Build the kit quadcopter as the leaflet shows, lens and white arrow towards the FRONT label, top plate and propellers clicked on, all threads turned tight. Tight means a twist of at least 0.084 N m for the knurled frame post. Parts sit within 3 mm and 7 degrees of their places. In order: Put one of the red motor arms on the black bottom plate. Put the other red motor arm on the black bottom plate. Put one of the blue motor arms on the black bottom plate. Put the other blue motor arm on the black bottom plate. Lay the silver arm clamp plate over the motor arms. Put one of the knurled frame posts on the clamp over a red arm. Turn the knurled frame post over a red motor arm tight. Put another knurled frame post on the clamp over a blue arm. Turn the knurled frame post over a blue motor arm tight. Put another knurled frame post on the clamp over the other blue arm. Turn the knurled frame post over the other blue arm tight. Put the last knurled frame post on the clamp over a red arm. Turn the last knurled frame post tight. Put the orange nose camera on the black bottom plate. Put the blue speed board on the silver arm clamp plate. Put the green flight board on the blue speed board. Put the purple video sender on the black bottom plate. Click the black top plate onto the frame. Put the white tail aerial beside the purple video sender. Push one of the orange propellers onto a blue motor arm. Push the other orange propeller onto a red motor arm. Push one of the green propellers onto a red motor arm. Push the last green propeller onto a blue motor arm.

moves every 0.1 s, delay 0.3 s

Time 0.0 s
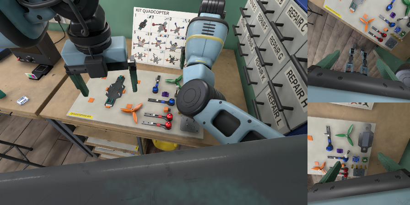C553 R546604377500600500599500512110e531574305 L474570311500600500599500513110e400525291 E493553

hold
B500501500
B502504499
B504507499
B506511498
B507515498
B509518497
B511521497
B513524496
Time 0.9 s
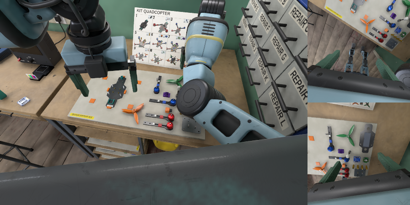C553 R546604377500600500599500512110e530574306 L474570311500600500599500513110e399525292 E493553

B514527495
B515530495
B516532495
B518534495
B519536494
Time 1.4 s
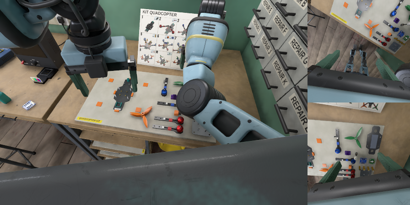C553 R546604377500600500599500512110e529574306 L474570311500600500599500513110e398525292 E493553

B519537494
B519538494
B520538494
B520539494
B520539494
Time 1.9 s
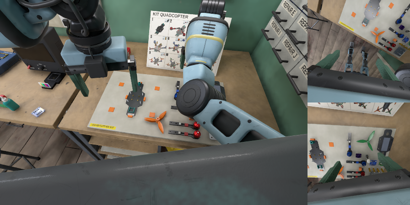C553 R546604377500600500599500512110e529574306 L474570311500600500599500513110e398525292 E493553

B520539493
B520538493
B519537494
B518536495
B518534495
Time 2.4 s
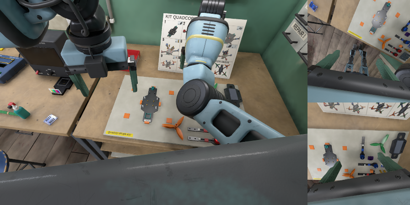C553 R546604377500600500599500512110e529574306 L474570311500600500599500513110e398525292 E493553

B517532495
B515529495
B514527495
B512524496
B511521497
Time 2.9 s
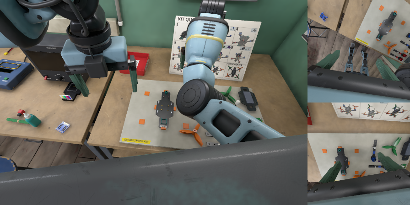C553 R546604377500600500599500512110e530574306 L474570311500600500599500513110e399525292 E493553

B509518497
B508515497
B506511498
B504507499
B502504500
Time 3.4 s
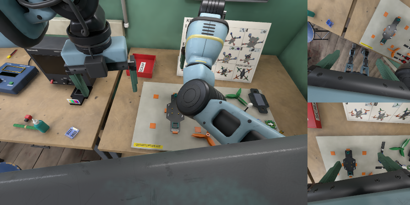C553 R546604377500600500599500512110e531574305 L474570311500600500599500513110e399525292 E493553

hold
hold
B500501499
B501503499
B502504499
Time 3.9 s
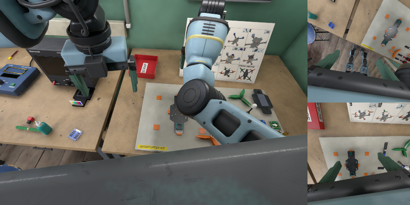C553 R546604377500600500599500512110e531574305 L474570311500600500599500513110e400525291 E493553

B503505500
B503505499
B503506499
B503506499
B503507499
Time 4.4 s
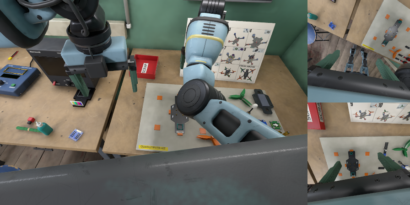C553 R546604377500600500599500512110e531574305 L474570311500600500599500513110e400525292 E493553

B504507499
B504508499
B504509499
B504509498
B505509498
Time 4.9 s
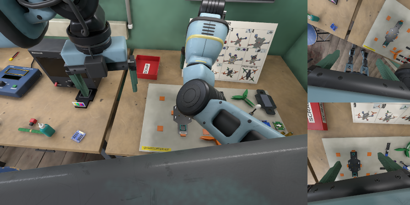C553 R546604377500600500599500512110e531574306 L474570311500600500599500513110e399525292 E493553

B505509498
B505509499
B505510499
B505510499
B505510498
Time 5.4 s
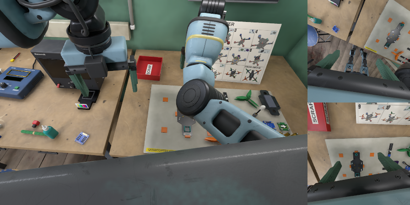C553 R546604377500600500599500512110e530574305 L474570311500600500599500513110e399525292 E493553

B505509498
B505509498
B504509499
B504509499
B504508499
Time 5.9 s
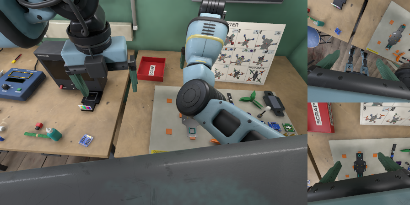C553 R546604377500600500599500512110e531574305 L474570311500600500599500513110e400525292 E493553

B504508498
B504507499
B504507499
B503506499
B503505499
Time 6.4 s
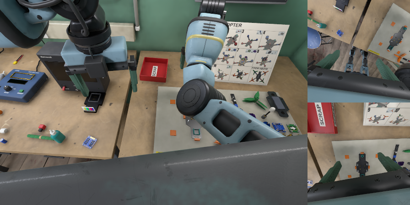C553 R546604377500600500599500512110e531574305 L474570311500600500599500513110e399525292 E493553

B502505499
B502504499
B502503500
hold
B500501500
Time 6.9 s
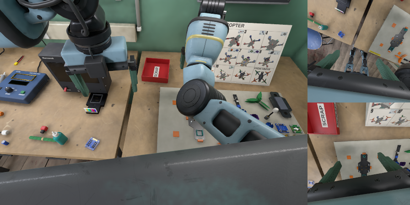C553 R546604377500600500599500512110e531574305 L474570311500600500599500513110e400525291 E493553

hold
hold
hold
hold
hold
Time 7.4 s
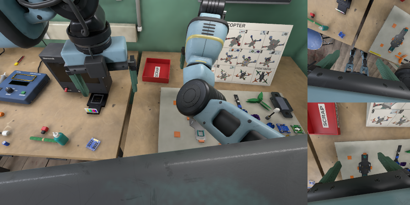C553 R546604377500600500599500512110e531574305 L474570311500600500599500513110e400525291 E493553

hold
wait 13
E498499
E482490
E457476
E435463
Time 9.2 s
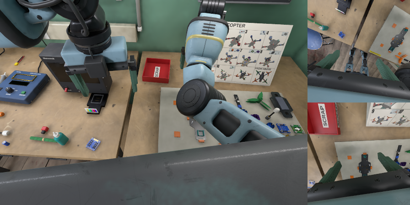C553 R546604377500600500599500512110e531574305 L474570311500600500599500513110e400525291 E493553

E432461
E451472
hold
hold
hold
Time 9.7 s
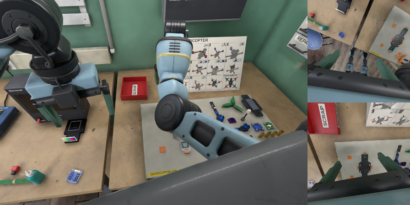C545 R508607382500600500593500536110e511577309 L454573300500600500593500537110e388528262 E478545

hold
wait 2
R500501500 L500501500
R500510500499500500500e502512503 L500508501499500500500e498518507
R500522499498500499500e500527505 L499518501498500499500e496541516
R502538498497500498500e494538503 L499527501e494555521
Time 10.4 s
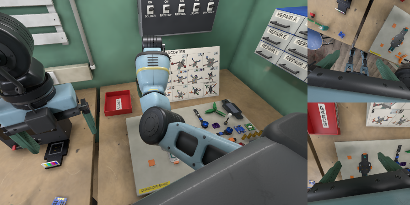C543 R499608382500600500591500542110e507578309 L450574297500600500590500543110e386529255 E475543

R502552497495500498500e493541501 L499525501e496553520
R502560494493500497500e497542501 L500520500e499546518
R503555493494500497500e499541501 L501515499501500501500e501540517
R503535496496500498500e498532501 L501508499502500501500e503531515
R501513498 L501500499502500501500e503517509
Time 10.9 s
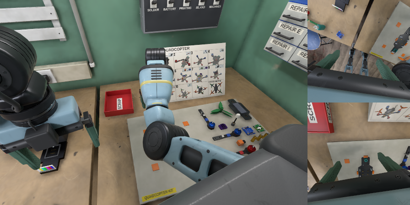C543 R505621370503600492591500542110e510586300 L455575288501600498590500543110e389543255 E475543

R500501499500500500500 L500497499
hold
hold
hold
hold
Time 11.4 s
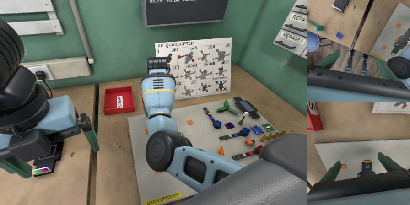C543 R507623365505599489591500542110e511588297 L457570283500600501590500543110e391545255 E475543

R502501502501501500500
R505500505502503500500
R509498508503505500500e509504504
R513496512505507500500e514508506
R517496515507510500500e517510507
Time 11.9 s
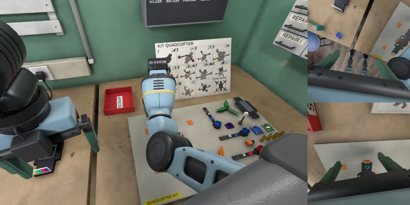C543 R508623366505599490592500540110e512589297 L457571283500600500590500543110e391545255 E475543

R520494518509511501500e520511507
R523491520511512501500e524512508
R524490520511513501500e529514508
R524489519512513502500e533515508
R523487518513512502500e536515507
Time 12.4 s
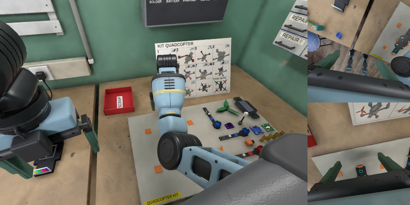C543 R518620374503600504597496523110e521594301 L457571284500600500590500543110e391546255 E475543

R520486515513510502500e539514507
R515484513512508503500e542511508
R511481511512507505500e544507509
R506478508511505506500e545501510
R502476505509503506500e545495512
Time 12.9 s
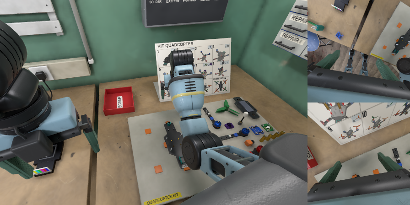C543 R529613383503597526600497501110e541601305 L457571283500600500590500543110e391546255 E475543

R500476501507502506500e544490512
R499480496504501507500e544488511
R498484490501500506500e544485510
R500491484498500505500e543484508
R502497479495501504500e542482505
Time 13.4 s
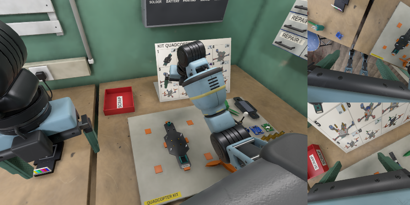C543 R530601385495591540600507495110e565598311 L457571284500600500590500543110e391546255 E475543

R505503475493501503500e540481503
R508506472491502501500e538480501
R511510470489503500500e535480499
R514510469488504500500e532480498
R516509469487504499500e529481497
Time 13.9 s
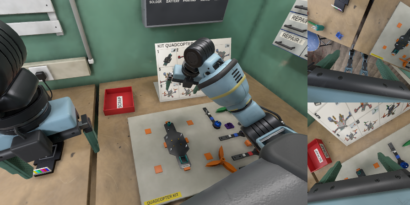C543 R532601373492594532599512492110e587589313 L457571283500600500590500543110e391546255 E475543

R517507470488504498500e526482497
R517504473489504498500e522483496
R516502476490503498500e518485496
R514499480492503498500e515486497
R511499484493502498500e511489498
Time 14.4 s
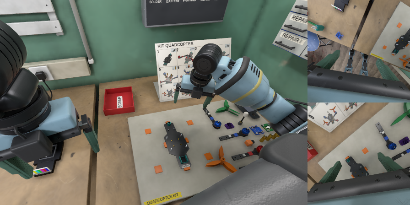C543 R540605356496599511598506482110e603579311 L457571283500600500590500543110e391546255 E475543

R509499488495501498500e508492498
R506499492497501499500e505495498
R503500496
hold
hold
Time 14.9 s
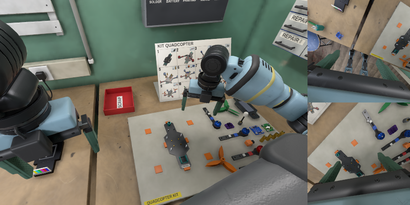C543 R546605348500600501598500478110e609574309 L457571284500600500590500543110e391546255 E475543

hold
R501499500
R504498500500502499500e503495500
R509496501501504498500e508489499
R513494501503506498500e513484497
R518493500503508497500e517480494
R523492498503510497500e520476491
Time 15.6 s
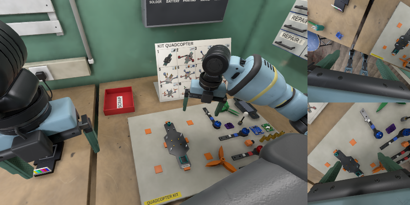C543 R547605348501600500597499476110e610572309 L457571284500600500590500543110e391546255 E475543

R528491496504512497500e523473487
R532492493503514497500e525472483
R535492491503516497500e526470479
R537493488502518498500e527470474
R538494484501520499500e526473470
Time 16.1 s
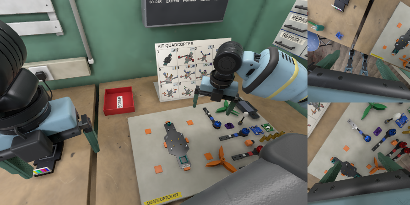C543 R559600347507600506591496459110e622558303 L457571283500600500590500543110e391546255 E475543

R537496480501521501500
R536498477501521502500
R533500475500522502500e521482461
R529501474499522503500e518487461
R524503474499520505500e515491461
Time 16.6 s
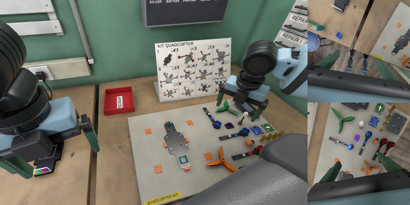C543 R579598338511599506570497429110e636544286 L457571284500600500590500543110e391546255 E475543

R519502476499518505500e512494465
R514505477498516505500e509497469
R510504481499514504500e506498474
R507504485499511503500e504499480
R504502491499507503500e502500488
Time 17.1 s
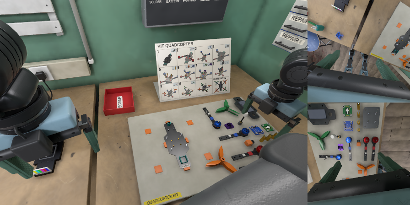C543 R592599325505600502539500408110e643540267 L456571284500600500590500543110e391546255 E475543

R503501495
R501500498500501500500
hold
R500500501500500500500
R500500501
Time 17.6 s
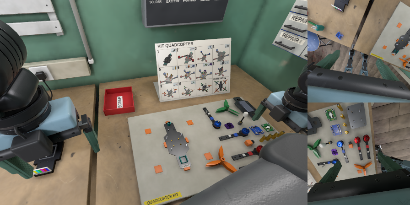C543 R595600319500600500526500403110e644539260 L457571284500600500590500543110e391546255 E475543

R500502500500500500460
R500508500500500500460
R499517499500500500460
R499528500499501500460
R499535500499501500460
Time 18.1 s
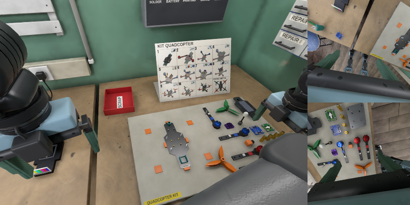C543 R595601319500600500525500403096e644539260 L457571284500600500590500543110e391546255 E475543

R500537500500500500466
R499533499
R500524499e499505506
R500514499500501500500
R500506500
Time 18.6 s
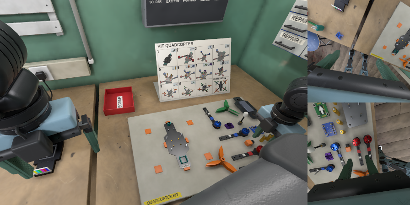C543 R595617319500600499525499403026e643539265 L457571284500600500590500543110e391546255 E475543

hold
hold
R500509501
R500518501
R500521500
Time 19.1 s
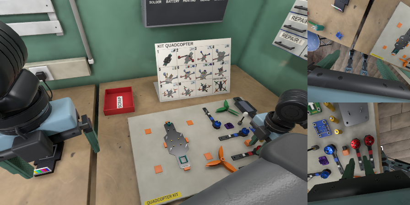C543 R594623319500600499524499403026e643541266 L457571284500600500590500543110e391546255 E475543

R500518500
R500515500
R500512500
R500507500
hold
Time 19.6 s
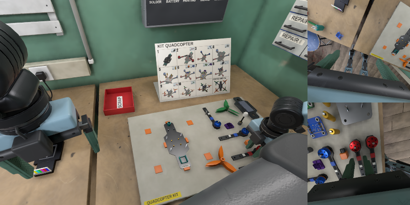C543 R594632319500600499524499403026e642542270 L456571284500600500590500543110e391546255 E475543

hold
R500500499500499500474
hold
R500500500500500500500
hold
hold
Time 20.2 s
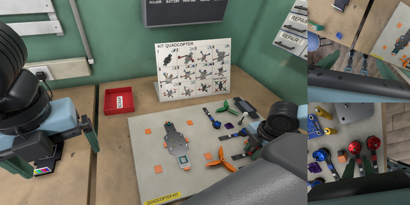C543 R594634319500600499525499403019e642542271 L456571284500600500590500543110e391546255 E475543

hold
R500492500500495500500
R498483500500488500500
R490477499500476500500
R481476499500464500500
R473480498500457500500e497507509
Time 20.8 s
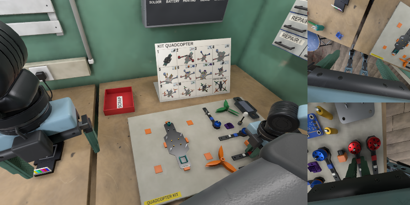C543 R594632319500600499530499404012e642541269 L456571284500600500590500543110e391546255 E475543

R468485498500456500500e495509516
R466489498500456500500
R465492498500455500500
R464496497499455500500
R463496497500456500500
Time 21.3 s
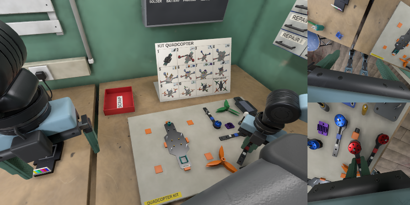C543 R582621318500600500584500446012e640543275 L457571283500600500590500543110e391545255 E475543

R463497497500456500500
R464498497500455500500
R464499497500455501500
R464500497500455501500e475510531
R463500497500456500500
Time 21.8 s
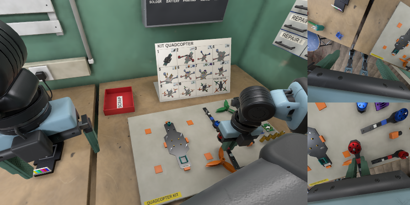C543 R562619316501600500596499527012e632549292 L457571283500600500590500543110e391546255 E475543

R463500498500456500500
R463500497500456500500
R464501497500455500500
R464501497500455501500e465504525
R464502497500456501500e464503523
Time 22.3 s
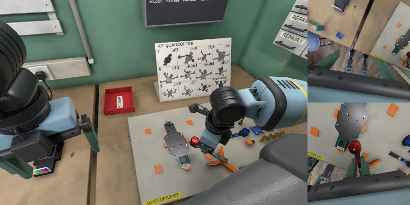C543 R543619315500600500544500590012e617555308 L457571283500600500590500543110e391545255 E475543

R464503497500456501500
R464505497500455500500
R466507497501456500500
R469509498501459501500
R479511498500470501500
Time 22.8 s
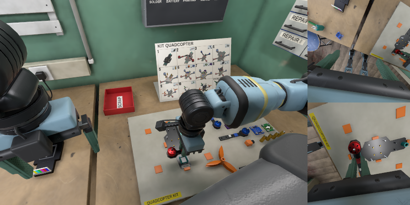C543 R523620313500600499463501593012e597558321 L457571283500600500590500543110e391546255 E475543

R489512499500482500500
R496508499500491500500
hold
R500500500
hold
